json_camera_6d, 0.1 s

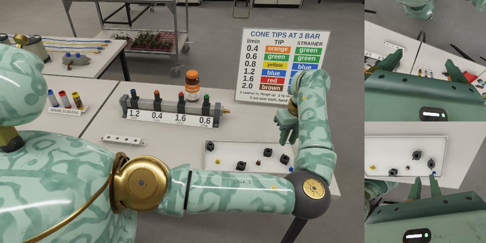R 332 60 749, 2 74 67, 99 -12 10, 22. L -471 -101 596, 3 74 67, -100 -1 6, 110. Base. Camera 674, -4 -75 -66
{"right": {"position": [0.332, 0.060, 0.749], "rotation": [-0.157, -0.661, 0.734, 0.987, -0.119, 0.105], "gripper": 0.022}, "left": {"position": [-0.471, -0.101, 0.596], "rotation": [-0.052, 0.670, -0.741, -0.998, -0.011, 0.061], "gripper": 0.110}, "base": [0.000, 0.000, 0.000]}

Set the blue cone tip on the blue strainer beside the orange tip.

{"right": {"position": [0.364, 0.094, 0.753], "rotation": [-0.105, -0.661, 0.743, 0.994, -0.087, 0.063], "gripper": 0.022}, "left": {"position": [-0.471, -0.101, 0.596], "rotation": [-0.053, 0.670, -0.741, -0.998, -0.012, 0.060], "gripper": 0.110}, "base": [0.000, 0.000, 0.000]}
